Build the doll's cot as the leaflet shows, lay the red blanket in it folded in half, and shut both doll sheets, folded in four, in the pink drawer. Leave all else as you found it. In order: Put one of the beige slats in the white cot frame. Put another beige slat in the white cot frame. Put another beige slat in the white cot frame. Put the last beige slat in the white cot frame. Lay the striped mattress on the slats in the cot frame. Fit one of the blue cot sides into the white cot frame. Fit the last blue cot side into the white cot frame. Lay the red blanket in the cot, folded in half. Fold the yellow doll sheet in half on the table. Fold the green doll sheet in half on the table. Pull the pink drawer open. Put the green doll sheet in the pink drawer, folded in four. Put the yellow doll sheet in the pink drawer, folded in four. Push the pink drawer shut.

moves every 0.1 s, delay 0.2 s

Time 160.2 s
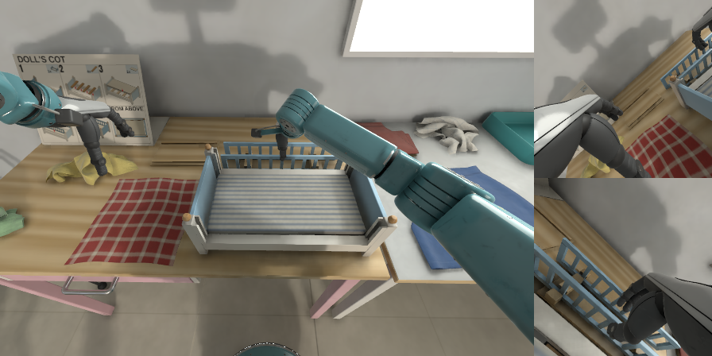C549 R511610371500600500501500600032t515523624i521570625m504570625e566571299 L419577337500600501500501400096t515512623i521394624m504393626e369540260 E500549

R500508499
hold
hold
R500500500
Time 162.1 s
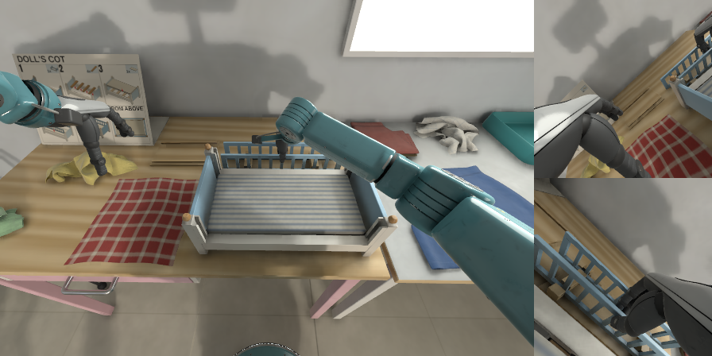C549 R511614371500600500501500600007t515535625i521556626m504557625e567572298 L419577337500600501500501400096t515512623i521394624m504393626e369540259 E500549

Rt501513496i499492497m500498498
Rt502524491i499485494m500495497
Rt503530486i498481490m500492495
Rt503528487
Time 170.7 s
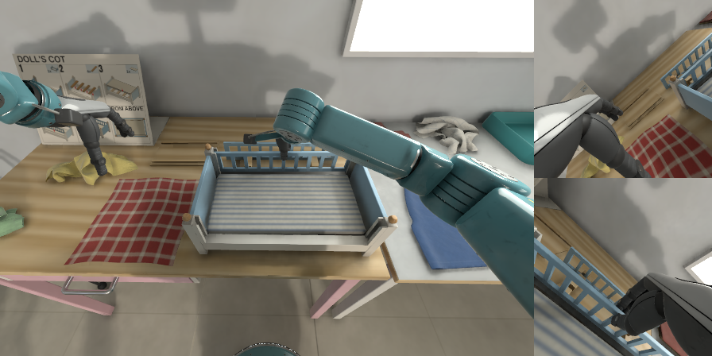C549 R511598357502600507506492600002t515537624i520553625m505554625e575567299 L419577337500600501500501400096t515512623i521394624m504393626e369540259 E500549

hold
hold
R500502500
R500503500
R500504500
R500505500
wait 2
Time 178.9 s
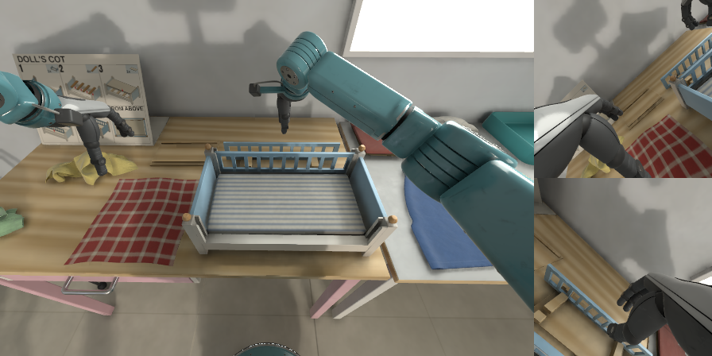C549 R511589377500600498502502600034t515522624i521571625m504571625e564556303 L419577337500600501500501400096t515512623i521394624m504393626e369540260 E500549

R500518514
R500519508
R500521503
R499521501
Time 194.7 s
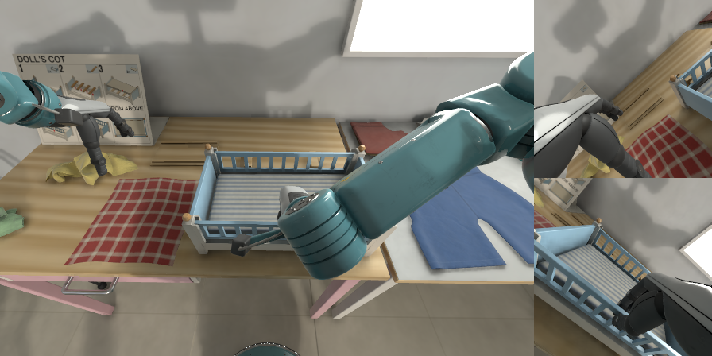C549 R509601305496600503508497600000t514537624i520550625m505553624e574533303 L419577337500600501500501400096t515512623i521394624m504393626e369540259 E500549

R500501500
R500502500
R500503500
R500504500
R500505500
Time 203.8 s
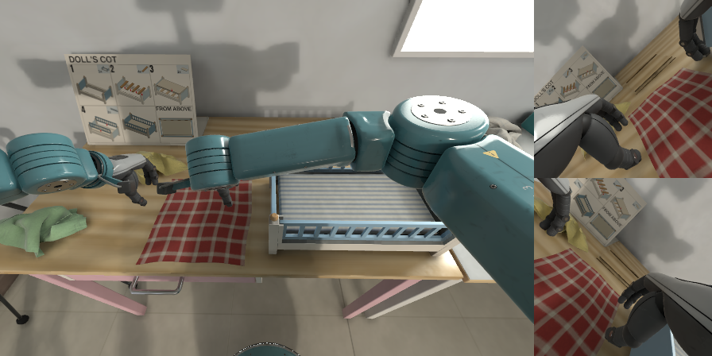C549 R477604330501600500501500600046t515516624i521577625m505578625e550547304 L427604330500600500499500400046t515484624i521423626m504423625e369548260 E500549

R499535499e499541489 L500536500500500500500
R500532499501500500500e499536489 L501532500
R500523500e499523492 L500522500
R500514500e499511495 L500513500
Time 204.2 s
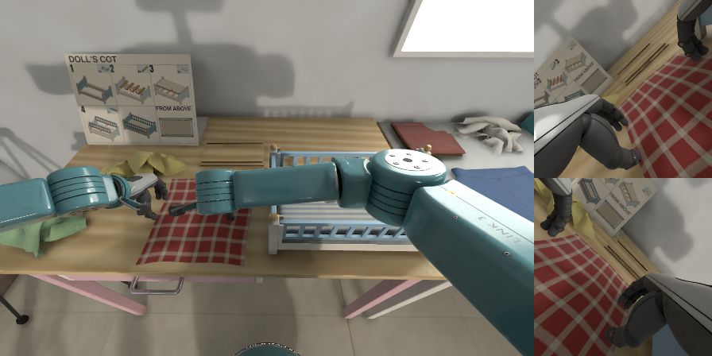C549 R477622329502600499502501600046t515516624i521577625m505578625e549565301 L427622330500600500498500400046t515484624i521423626m504423625e371554261 E500549

R500508500e500508496 L500508500
R501507500e500509496 L500508500
R501506500e500509496 L500506500
R500504500e499508497 L500503500
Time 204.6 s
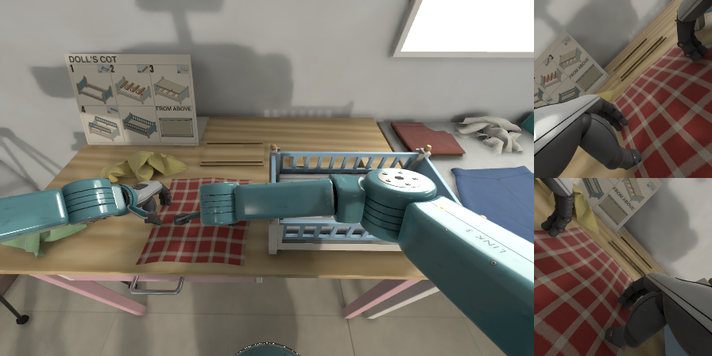C549 R477628329502600500501500600046t515516624i521577625m505578625e548572298 L427628330500600500498500400046t515484624i521423626m504423625e372556263 E500549

Re499505498 L500502500
R500502500 L500502500
Rm499500500
Lt500499500
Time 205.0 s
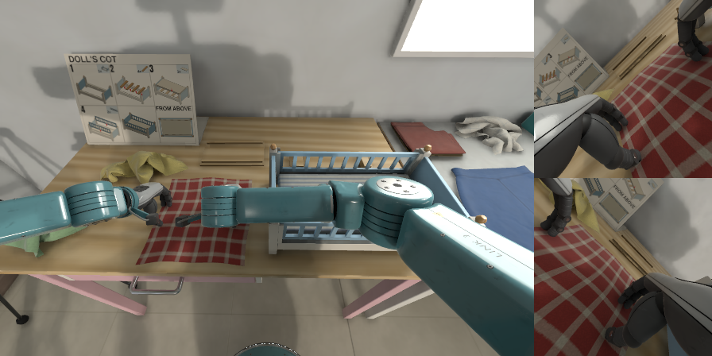C549 R477629329502600500502500600046t515516624i521577625m505578625e549575297 L427629330500600500498500400046t515484624i521423626m504423625e372557263 E500549

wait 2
Rt500505500i500495500m500495500 Lt500495500i500505500m500505500
hold
Ri500495500m500495500 Lt500495500i500505500
Rt500504500i500495500m500495500 Lt500496500i500506500m500505500
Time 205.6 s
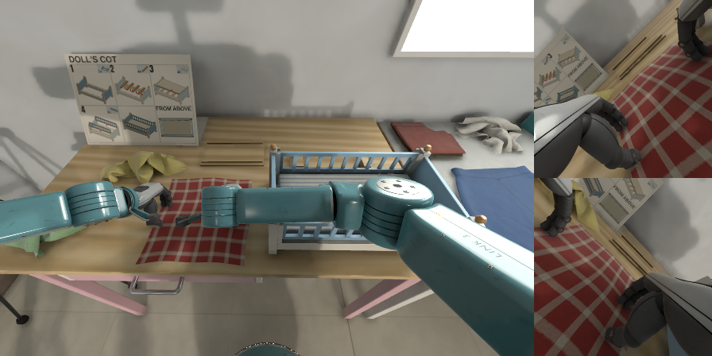C549 R477629329502600500502500600043t515517624i521575625m504575625e549575297 L427629331500600500498500400043t515482624i521425626m504425625e372557263 E500549

Rt500504500i500495500m500495500 Lt500496500m500505500
Ri500495500m500495500 Lt500496500i500506500
Rt500504500i500495500m500495500 Lt500495500i500506500m500505500
Rt500504500i500495500m500495500 Lt500495500i500506500m500505500
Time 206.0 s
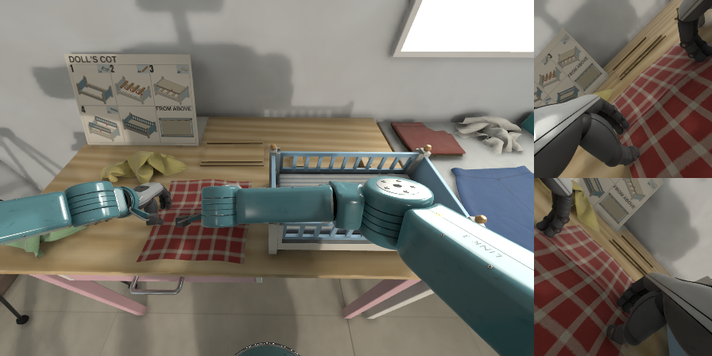C549 R477629329502600500502500600033t515521624i521569625m504569625e549575297 L427629331500600500498500400033t515478624i521431626m504431625e372557263 E500549

Rt500504500i500495500m500495500 Lt500495500i500506500
Rt500505500i500495500m500495500 Lt500495500i500506500m500505500
Rt500505500i500495500m500495500 Lt500495500i500506500m500505500
Rt500505500i500495500m500495500 Lt500495499i500507499m500505500
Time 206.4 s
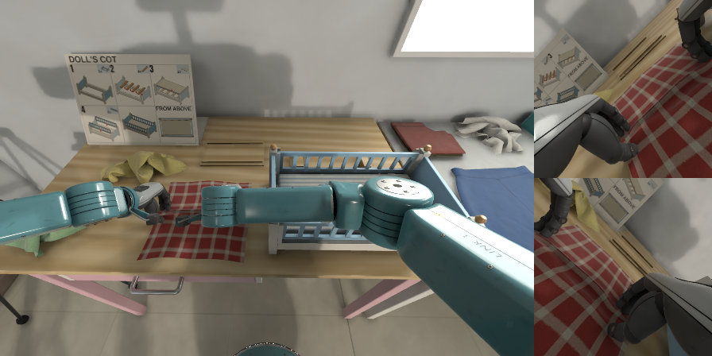C549 R477629329502600500502500600025t515524624i521564625m504563625e549575297 L427629331500600500498500400022t515474625i521437626m504436625e372557263 E500549

Rt500506500i500495500m500495500 Lt500495500i500507500m500505500
Rt500506500i500494500m500495500 Lt500495500i500506500m500505500
Rt500506500i500494500m500494500 Li500506500m500505500
Rt500506500i500494500m500494500 Lt500494500i500507499m500505500
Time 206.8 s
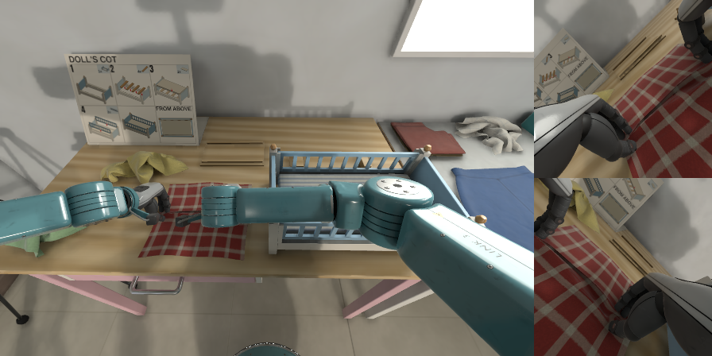C549 R477629329502600500502500600014t515528625i521558626m504558626e549575297 L427629331500600500498500400010t516468624i521444626m504442625e372557263 E500549

Rt500507500i500494500m500494500 Lt500494500i500507498m500505500
Rt500507500i500493499m500494500 Lt499493499m500506500
Rt500508499i500494498m500495499 Lt500497499i500503499m500506500
Rt501509497i499494498 Lt500488497i499506498m500502499
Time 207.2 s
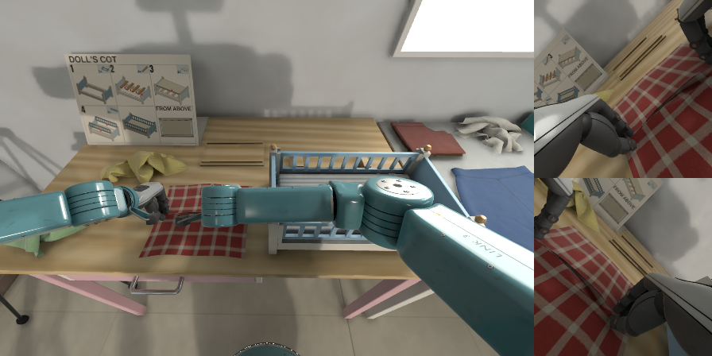C549 R477629329502600500502500600003t515533625i521552626m504551626e549575297 L427629331500600500498500400003t516467626i522450625m504448626e372557263 E500549

Rt502521493i498487495m501492496 Lt502474491i498514494m501506496
Rt503531487i497482491m502488494 Lt504462483i497521489m501509494
Rt504534485i497480490m502487493 L499503500t505459480i497525487m501510494
Lt505460480i498525486
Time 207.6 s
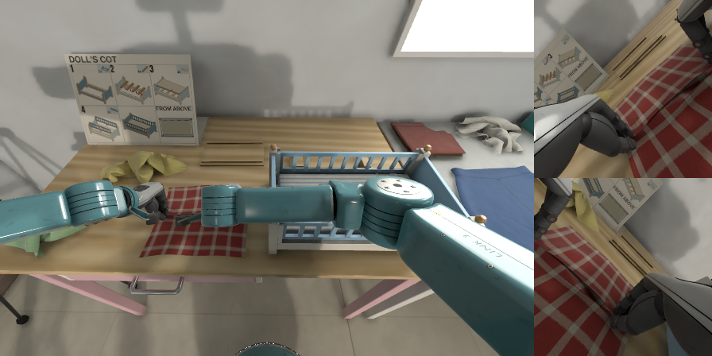C549 R477629329502600500502500600000t515534625i521549625m503550626e549575297 L427629331500600500498500400000t515466626i521452625m504451625e372557263 E500549

hold
hold
hold
hold
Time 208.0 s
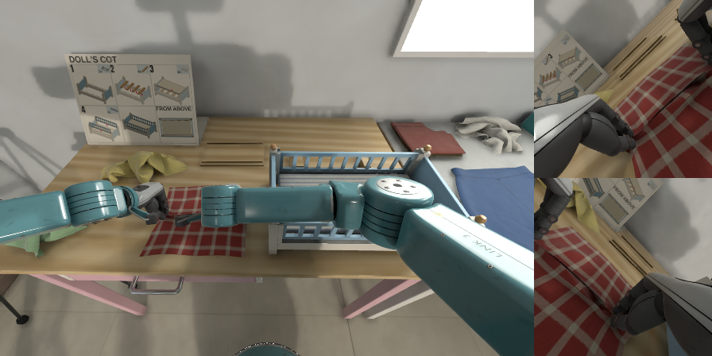C549 R477629329502600500501500600000t515535625i522549625m502549626e548575297 L427629331500600500498500400000t516465625i521451625m504455623e372557263 E500549

R501499500 L499499500
R501495500 L499495500
R500491501 L499491500
R500489500 L500489500
R500489500 L500489500
R501490500 L500490500
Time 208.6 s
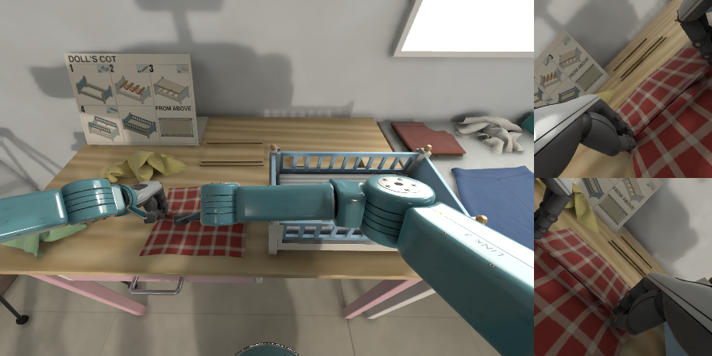C549 R477627329502600500502500600000t515535625i522549625m502549626e549574297 L427627330500600500498500400000t516465625i521451625m504455623e371556262 E500549

R500490500 L500490500
R500491500 L500490500
R500494500
L500498500
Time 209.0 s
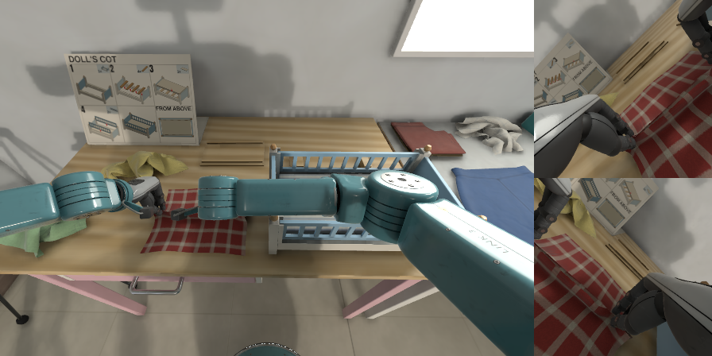C549 R477622329502600500502500600000t515535625i522549625m502549626e549572298 L427622330500600500498500400000t516465625i521451625m504455623e371555262 E500549

hold
hold
R500487501 L500487501
R500474501e500485506 L500474501
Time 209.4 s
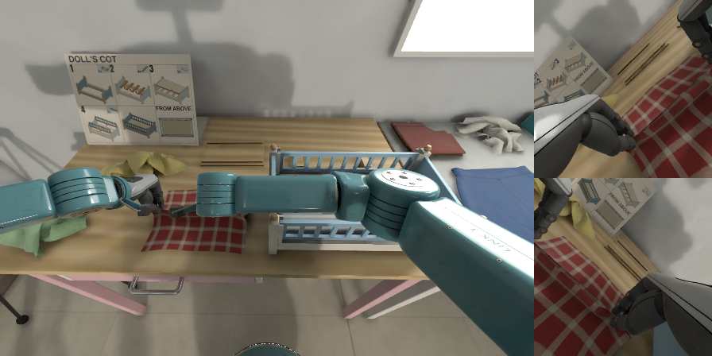C549 R477621329502600500502500600000t515535625i522549625m502549626e549572298 L427621330500600500498500400000t516465625i521451625m504455623e371554261 E500549

R500468501e500474510 L499468501
R500468501e500466511 L500468501
R501468502e501466509 L499468502
R501468502e501467507 L499468501
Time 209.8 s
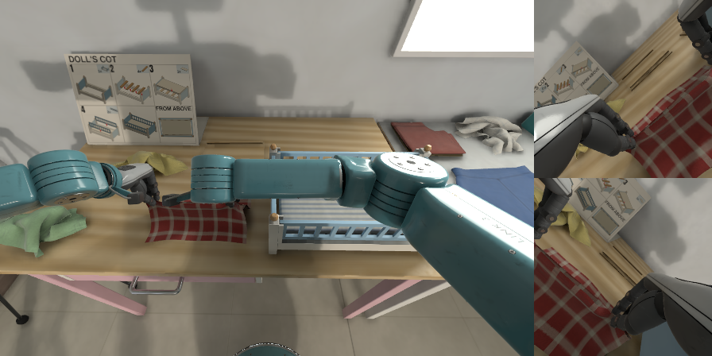C549 R477610330502600500502500600000t515535625i522549625m502549626e549566300 L427610331500600500498500400000t516465625i521451625m504455623e370551261 E500549

R501468501e501468506 L500468501
R500468501500500501500e501467504 L500468502
R501468501e501468502 L500468501
R501468501e501473501 L500468501
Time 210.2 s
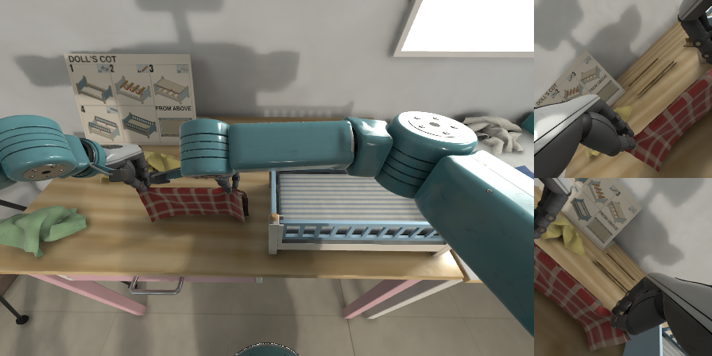C549 R477596330502600500502500600000t515535625i522549625m502549626e549551304 L427596331500600500498500400000t516465625i521451625m504455623e369547260 E500549

R500468501 L499469501
R500469502 L499468502
R501468502e500473498 L500468501
R501468501e501469497 L500468501
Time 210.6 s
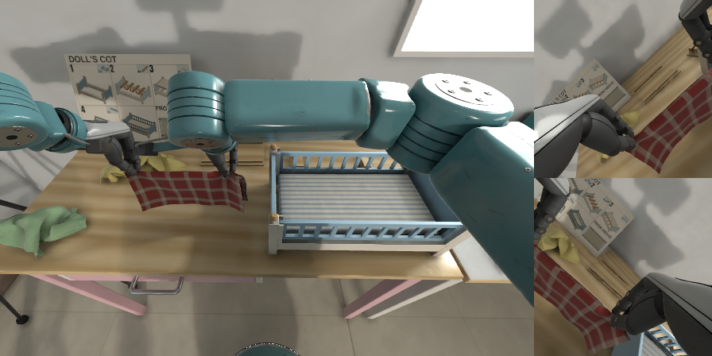C549 R477585331501600500502500600000t515535625i522549625m502549626e550540304 L427585332500600500498500400000t516465625i521451625m504455623e369543261 E500549

R501468501500500501500 L499468501
R500469502e500477496 L499468502e503488506
R501468502e500472494 L500468502e503487506
R501470501e499476494 L499470501e504488506
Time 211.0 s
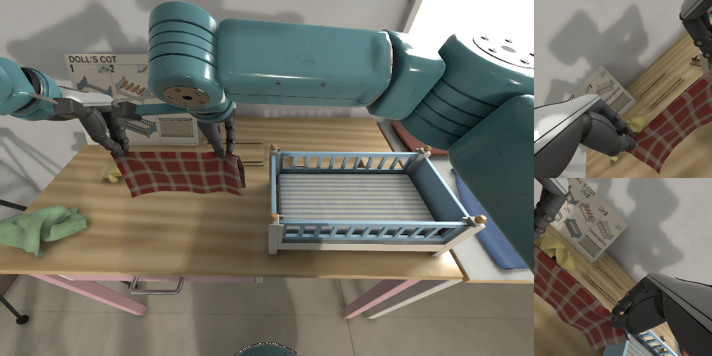C549 R477570331500600500502500600000t515535625i522549625m502549626e550530303 L427570332500600500498500400000t516465625i521451625m504455623e370539263 E500549

R500481501 L499481500
R500493500
hold
hold
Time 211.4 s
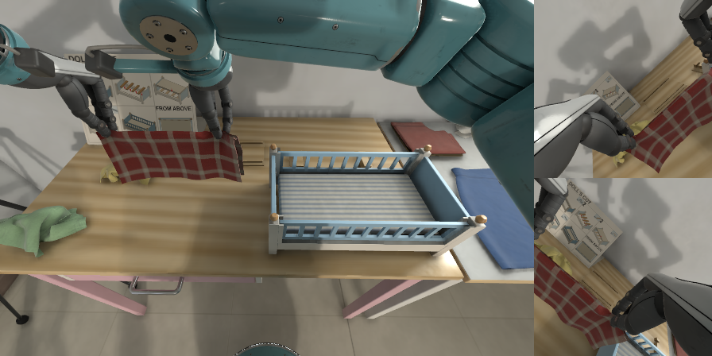C549 R477560332500600500502500600000t515535625i522549625m502549626e550521301 L427559332500600500498500400000t516465625i521451625m504455623e372534265 E500549

L500500500
hold
hold
hold
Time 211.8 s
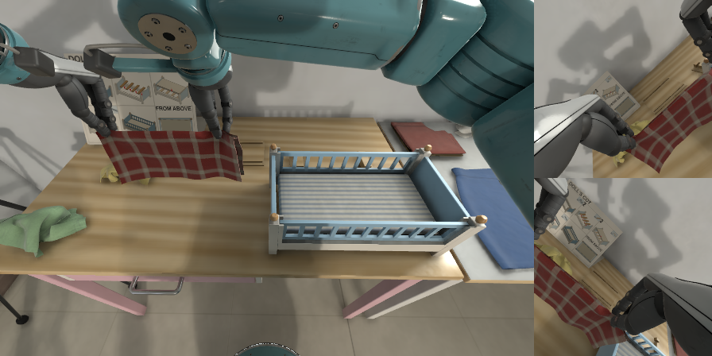C549 R477559331500600500502500600000t515535625i522549625m502549626e550521301 L427559332500600500498500400000t516465625i521451625m504455623e372534265 E500549

hold
hold
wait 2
R520500500 L519500499
R539500499 L538500499
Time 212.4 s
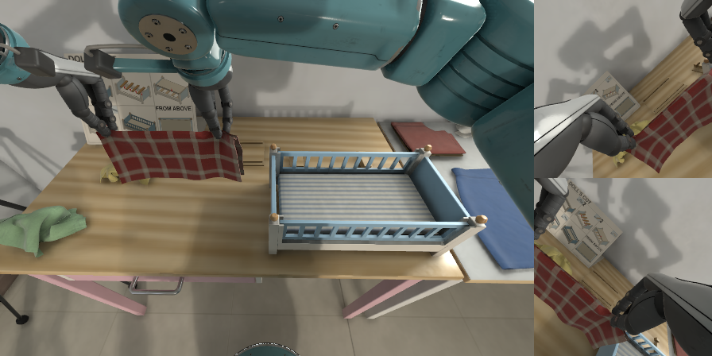C549 R477559331500600500502500600000t515535625i522549625m502549626e550521301 L427559332500600500498500400000t516465625i521451625m504455623e372534265 E500549

R549500499 L549500499
R548500499e546502498 L548500499
R546500498e547500494 L545500498
R547500498 L546500498
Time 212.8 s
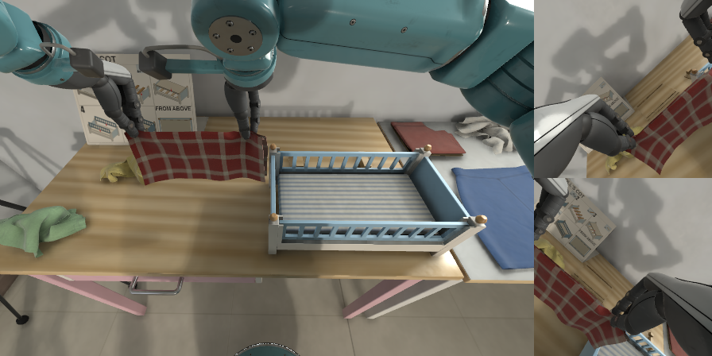C549 R490559331500600501502499600000t515535625i522549625m502549626e562522302 L439559332500600500498500400000t516465625i521451625m504455623e377533273 E500549

R548500498 L547500498
R547500499 L547501498e534490527
R547500499 L546500498
R547500498 L546499498
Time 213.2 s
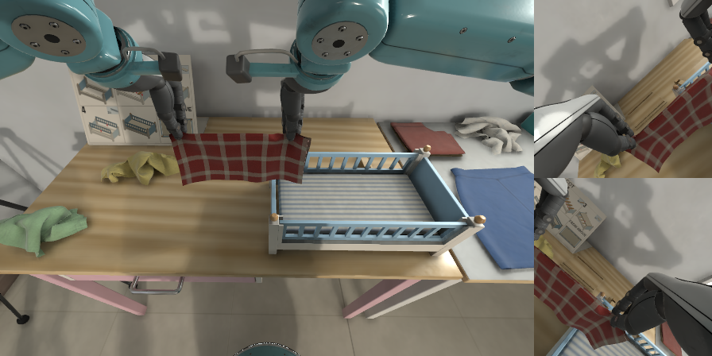C549 R512560330500600501502499600000t515535625i522549625m502549626e582524299 L462560331500600500498500400000t516465625i521451625m504455623e390530287 E500549

R547500498 L546499499
R547500498 L546500499
R547500498e538505472 L546500498e542492514
R547500498e536505469 L546500498e543491511
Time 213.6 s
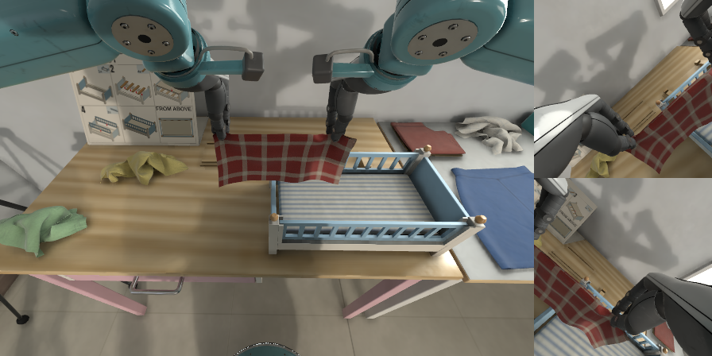C549 R532560329500600500502500600000t515535625i522549625m502549626e600527291 L481560330500600500499500400000t516465625i521451625m504455623e407526297 E500549

R547500499 L546500498
R546500499 L546500498
R546502498 L546502498
R544504497 L543504498
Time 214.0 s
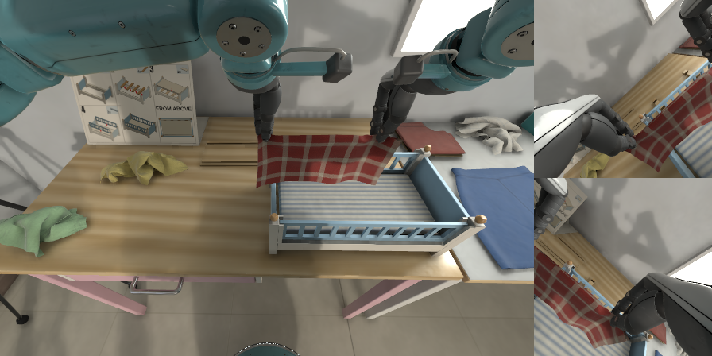C549 R549560329500600500502500600000t515535625i522549625m502549626e616530278 L499560329500600500499500400000t516465625i521451625m504455623e426523302 E500549

R534507496 L534507497
R524510496 L524510496
R518512495 L517513496e516501499
R516514494 L515515495e511497498
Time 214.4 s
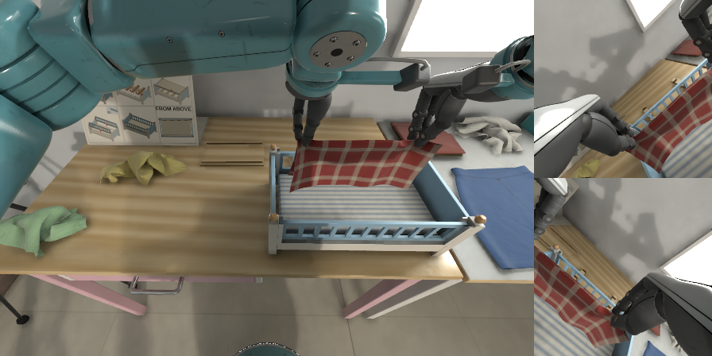C549 R568562327500600500501500600000t515535625i522549625m502549626e625535264 L517562328499600500499500400000t516465625i521451625m504455623e443523303 E500549

R514516493 L513516494e509497498
R512516492 L511516493e510498498
R509515492 L507515492e506504500
R506514491 L505514491e505507501
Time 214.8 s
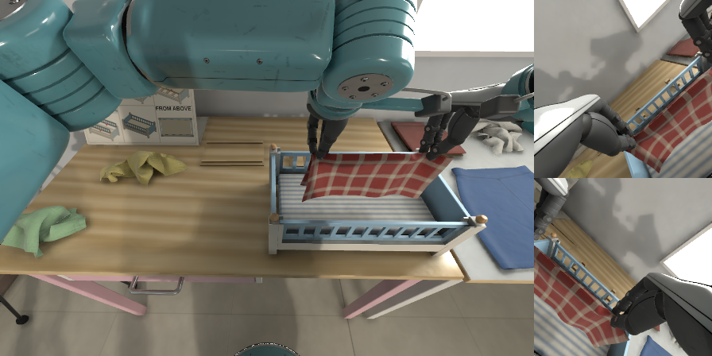C549 R574568324500600500502500600000t515535625i522549625m502549626e629537256 L524568325500600500498500400000t516465625i521451625m504455623e449522302 E500549

R503514491 L502514491e503506501
R502513490 L501513491
R501513490 L500513490
R501514489 L500514489
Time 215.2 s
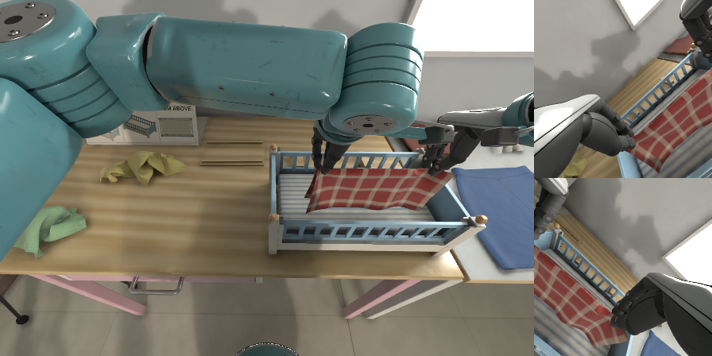C549 R577574320500600500502500600000t515535625i522549625m502549626e632539250 L526574321500600500498500400000t516465625i521451625m504455623e452524302 E500549

R500514489 L500514489
R500512490 L500513490
R500508494 L500508493
hold
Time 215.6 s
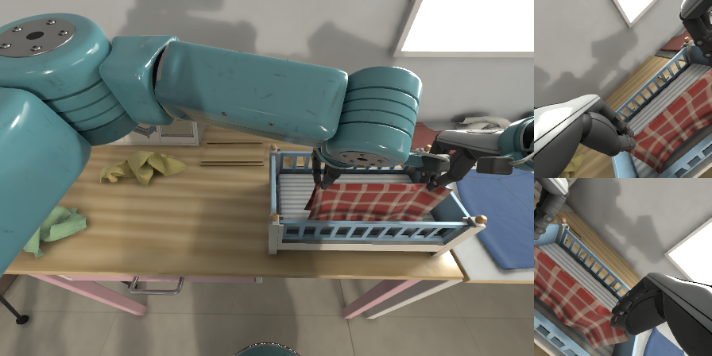C549 R577580316500600500502500600000t515535625i522549625m502549626e633541245 L526580317500600500498500400000t516465625i521451625m504455623e453527303 E500549

hold
R501500500
hold
hold
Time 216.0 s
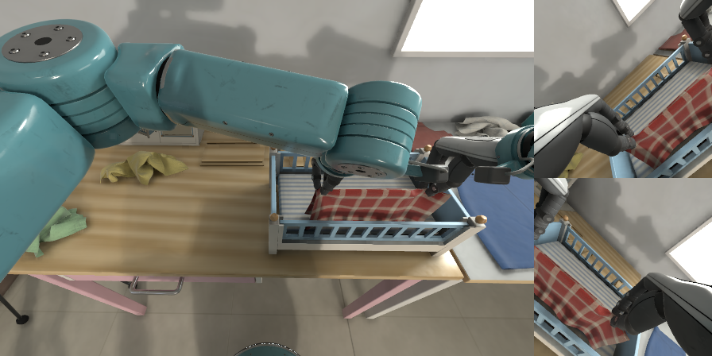C549 R577581315500600500502500600000t515535625i522549625m502549626e633541244 L526581316500600500498500400000t516465625i521451625m504455623e453528303 E500549

hold
hold
hold
hold
